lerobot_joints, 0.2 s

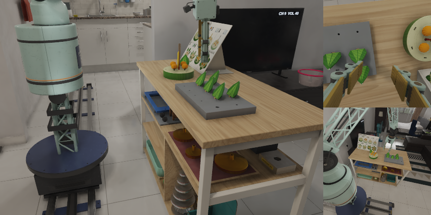R joints 35 46 103 16 31 -33, 700 -412 900, 10 11 -99, 27 96 13, 73. Torso joints 165. Camera 218 -1436 1119, 25 88 -40, 96 -27 0
{"j1.pos": 35.1, "j2.pos": 45.7, "j3.pos": 103.0, "j4.pos": 15.8, "j5.pos": 31.3, "j6.pos": -32.8, "grip.pos": 42, "t1.pos": 164.6}

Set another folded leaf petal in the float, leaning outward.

{"j1.pos": 34.4, "j2.pos": 46.7, "j3.pos": 101.3, "j4.pos": 10.2, "j5.pos": 29.6, "j6.pos": -36.1, "grip.pos": 42, "t1.pos": 164.6}
